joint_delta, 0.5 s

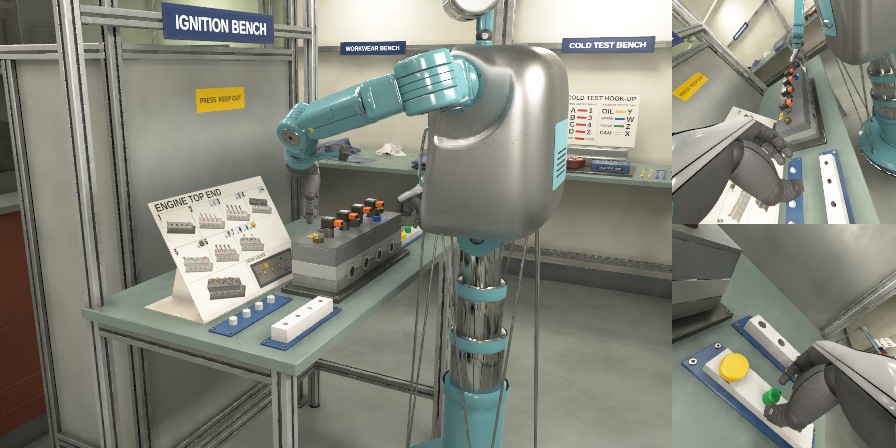R joints 46 76 -96 107 2 -31 90, 359 -394 57, 0 0 -100, 100 0 0, 20, tips 16 23 124, 16 71 126, 6 43 74. L joints 79 108 -95 122 118 -51 -62, 270 397 265, 0 0 -100, -50 87 0, 32, tips 16 -23 124, 24 -70 125, 6 -70 125. Torso joints 450. Base. Camera -383 1492 572, 46 -85 -25, -88 -47 0

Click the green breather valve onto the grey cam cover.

R482485505478477506520494t500504500i500494499m500500500 L500500500500500500500501t500500500i500500500m500499500 B500500500
